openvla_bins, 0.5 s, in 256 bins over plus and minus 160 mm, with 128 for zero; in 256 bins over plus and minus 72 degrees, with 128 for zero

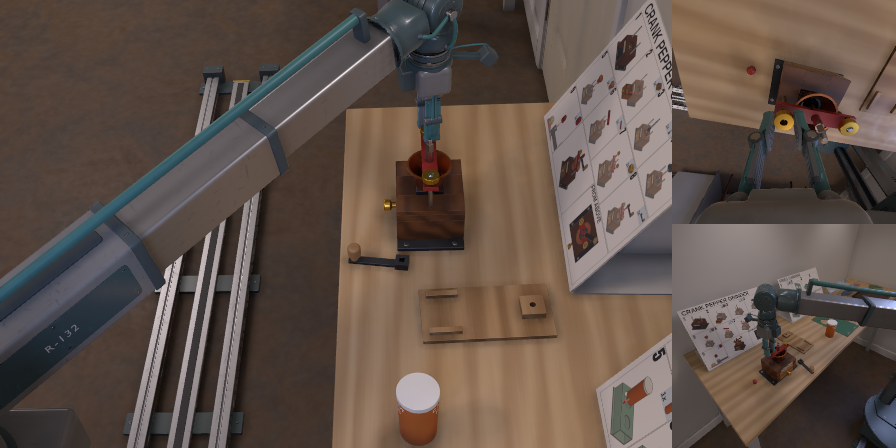R 149 -159 1418, 7 68 73, 22 70 -68, 24. Camera 1096, -7 -68 -73

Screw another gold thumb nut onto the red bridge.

129 131 131 131 154 156 34
